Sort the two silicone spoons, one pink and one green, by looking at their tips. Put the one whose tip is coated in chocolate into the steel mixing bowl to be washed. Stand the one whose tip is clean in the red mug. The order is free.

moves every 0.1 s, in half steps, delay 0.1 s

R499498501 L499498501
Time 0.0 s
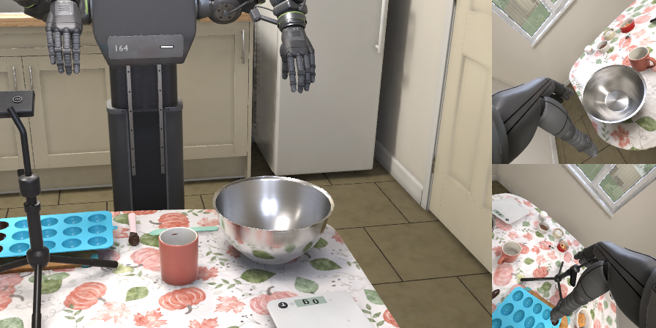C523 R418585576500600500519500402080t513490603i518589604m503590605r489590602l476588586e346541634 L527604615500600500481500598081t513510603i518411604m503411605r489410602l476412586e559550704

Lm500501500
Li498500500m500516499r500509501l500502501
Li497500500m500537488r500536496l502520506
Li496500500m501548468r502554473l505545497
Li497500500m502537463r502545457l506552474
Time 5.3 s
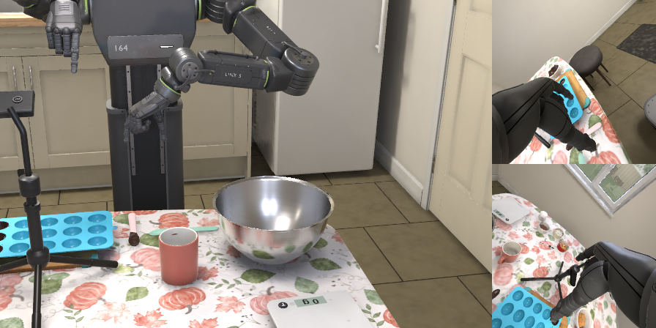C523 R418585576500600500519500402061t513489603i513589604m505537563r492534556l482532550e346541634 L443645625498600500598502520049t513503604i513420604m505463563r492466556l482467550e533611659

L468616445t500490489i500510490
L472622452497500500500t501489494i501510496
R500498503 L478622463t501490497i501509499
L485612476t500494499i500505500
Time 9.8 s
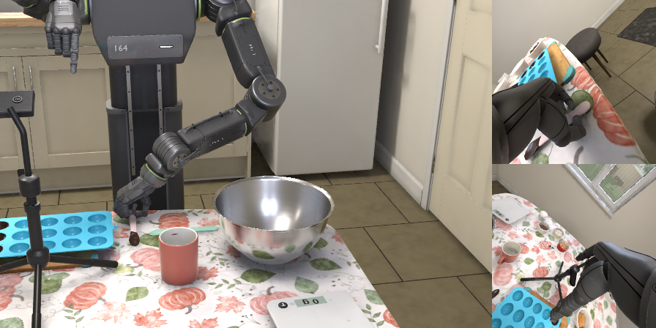C523 R418585576500600500519500402061t513489603i513589604m505537563r492534556l482532550e345541634 L435689612498600500598502519005t515474590i516451591m505463560r492466553l482467548e515629660

L501406501499498499500r500500498l500500498
L506386500496498498500i500504498m500500497r500500498l500500498
L514376500
L534376495496500498500t500496498m500500498r500499498l500499498
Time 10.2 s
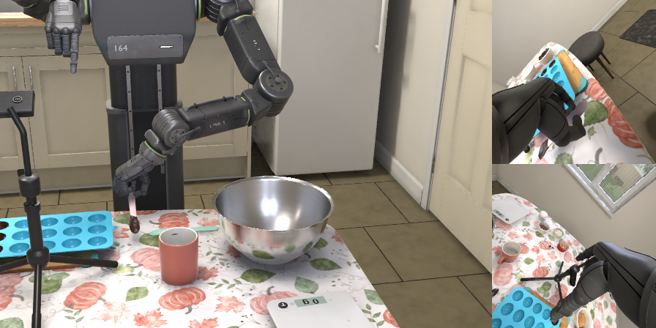C523 R418585576500600500519500402061t513489603i513589604m505537563r492534556l482532550e345541634 L436673612499600498598502520004t515474590i515451591m505463556r492467551l482467546e519624658

L556384489496500498500
L581402481494500500500
L598422476494500500500
L614444472i501505499m500499499r500499499
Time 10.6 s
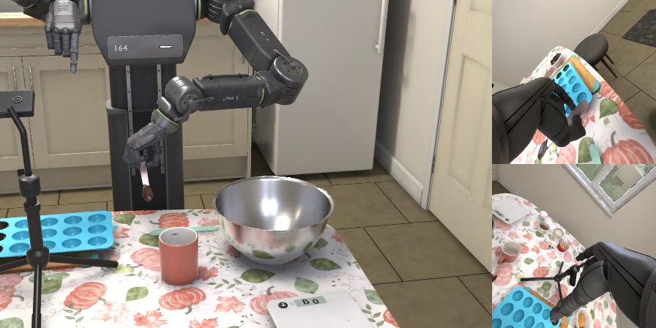C523 R418585576500600500519500402061t513489603i513589604m505537563r492534556l482532550e345541634 L446655609499600495598502521004t515474590i515451591m506463555r492466549l482466544e527616658

L623460470496500498500e563458532
L628474467496500498500
L630482466496500498500
L630492466496500498500
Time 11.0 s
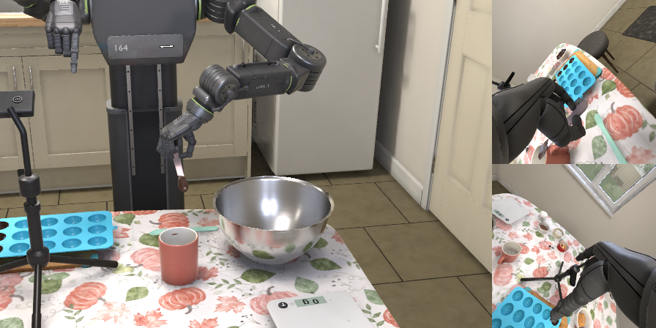C523 R418585576500600500519500402061t513489603i513589604m505537563r492534556l482532550e345541634 L466648603500600492598502521004t515474590i516452592m505462554r492465549l482466544e538609663

L628496467496500498500
L630502468494500497500
L628504467
L625506467496500498500
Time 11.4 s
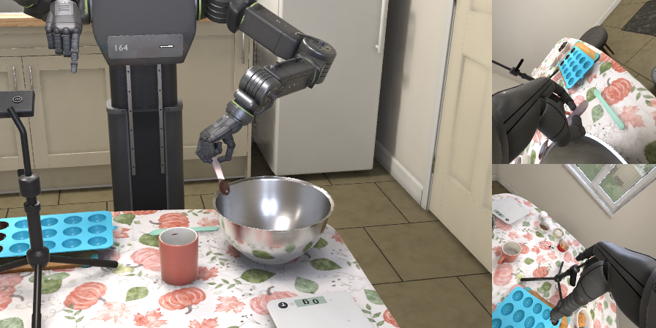C523 R418585576500600500519500402061t513489603i513589604m505537563r492534556l482532550e345541634 L488648597500599490598502520004t514474590i516452592m505462554r492465549l482466544e545606669

L620510470496500498500
L605516475494500497500
L587522478
L560528485496500498500
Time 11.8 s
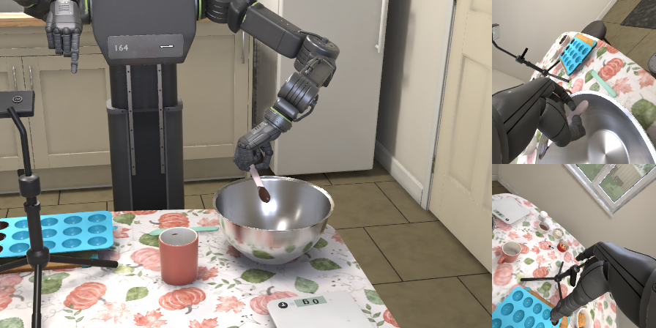C523 R418585576500600500519500402061t513489603i513589604m505537563r492534556l482532550e345541634 L508650592501599487598502520004t514474590i516452592m505462554r492465549l482466544e547605671

L538530491
L519522496
hold
hold
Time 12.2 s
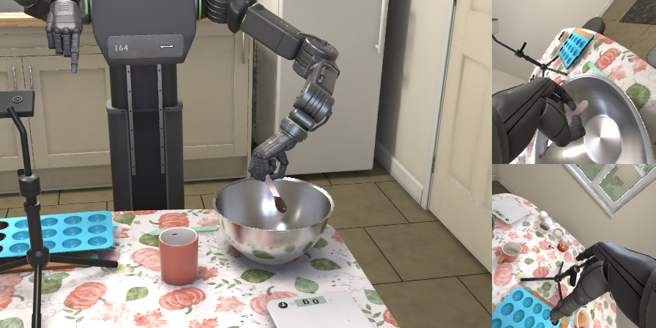C523 R418585576500600500519500402061t513489603i513589604m505537563r492534556l482532550e345541634 L515655590501599486598502520004t515474590i516452592m505462554r492465549l482466544e546606671

Lt501496499i501505496
hold
hold
hold
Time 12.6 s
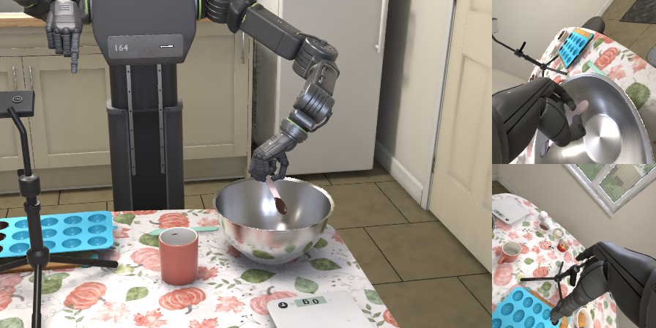C523 R418585576500600500519500402061t513489603i513589604m505537563r492534556l482532550e345541634 L515655590501599486598502520004t515474590i516452591m505462554r492465549l482466544e546606671

hold
L497498503i500504498
hold
hold
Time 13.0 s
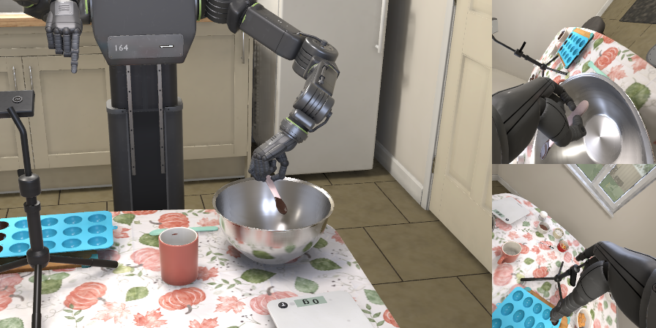C523 R418585576500600500519500402061t513489603i513589604m505537563r492534556l482532550e345541634 L515655590501599486598502520004t515474591i515453591m505462554r492465549l482466544e546606671

hold
L499520501e496502496
L499542501
L497568503
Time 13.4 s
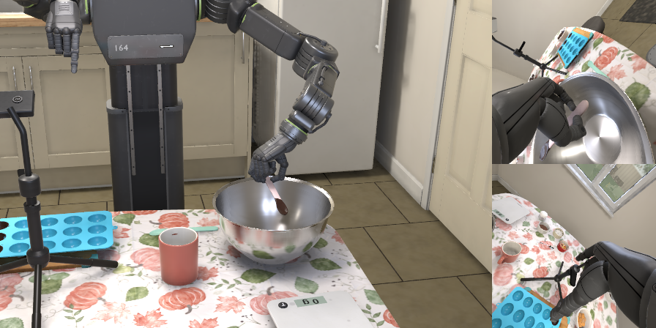C523 R418585576500600500519500402061t513489603i513589604m505537563r492534556l482532550e345541634 L515657590501599486598502520004t515474591i515453591m505462554r492465549l482466544e546606671

L497584503
L496588501
L497584503
L497570503
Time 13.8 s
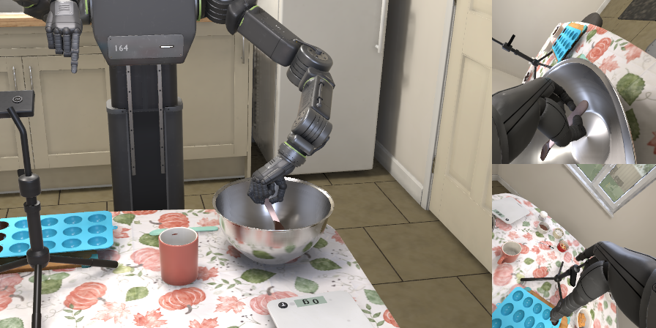C523 R418585576500600500519500402061t513489603i513589604m505537563r492534556l482532550e345541634 L515670589501599486598502520004t515474591i515453591m505462554r492465549l482466544e543611670

L497558503499500499500
L497544503
L497532503
L499518501
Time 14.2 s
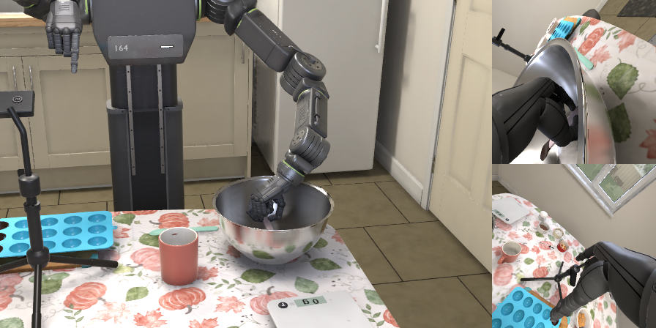C523 R418585576500600500519500402061t513489603i513589604m505537563r492534556l482532550e345541634 L514680590501599486598502520004t515474591i515453591m505462554r492465549l482466544e539616669

hold
hold
hold
R512518510t500503501i500498501 Lt500496499i501502499
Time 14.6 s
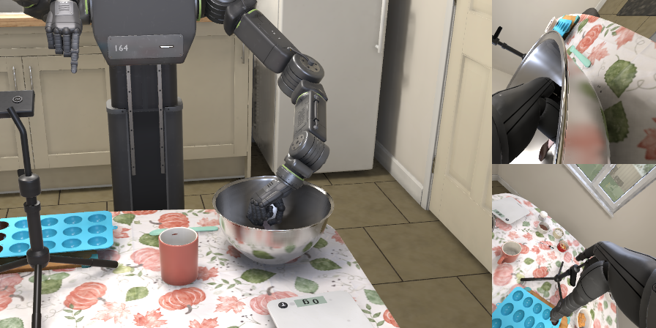C523 R418585576500600500519500402061t513489603i513589604m505537563r492534556l482532550e345541634 L514682589501599486598502520004t515474591i515453591m505462554r492465549l482466544e538617668

R528538518499500501500t500508501i500492501 Lt500499500i500501500
R549564528500500503500t500510498i500489497 L500498503t500501500i500499500
R564582536498500504500t500511493i500488491 Lt500502500
R574596540498500504500t500511488i500492489 Lt500503500i500498500
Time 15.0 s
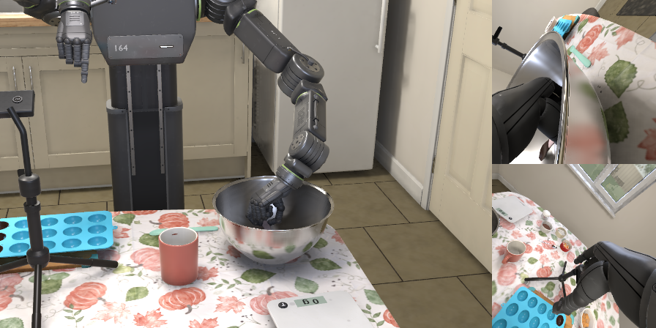C523 R424592579499600500519500402046t513498604i513578606m505537563r492534556l482532550e348542632 L514682590501599486598502520006t515475591i515452592m505462554r492465549l482466544e538617668

R579604543498500504500t500510488i500492488 Lt500503500i500497500
R581606545498500504500t500512492i500490493e588520456 L499486501t499506500i499492500m500501502r500500502l500500501
R581606545t501511496i501489496 L499470501i499491500m500501505r500501504l500502502
R578606545497500503500t500506499i500498499 L499446501t499502500m500500505r500500503l500501505
